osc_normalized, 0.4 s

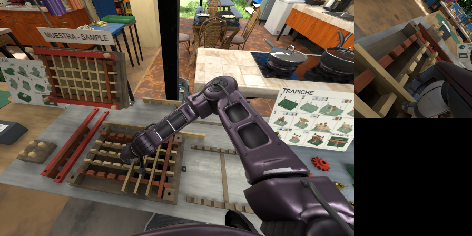R 353 150 79, 7 -4 -100, 23 97 -2, 6, tips 13 30 105, 20 48 105, 5 48 105, -9 36 47, -18 35 43. Base. Camera 128 -10 604, 64 -8 -76, -12 -99 0

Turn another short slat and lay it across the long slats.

[0.005, -0.001, -0.042, 0.003, 0.007, -0.008, 1.00, -0.006, -0.002, 0.005, 0.000, 0.000, 0.000, 0.000, 0.000, 0.000, 0.000, 0.000, 0.000, 0.000, 0.000, 0.000, 0.000, 0.000, 0.000]
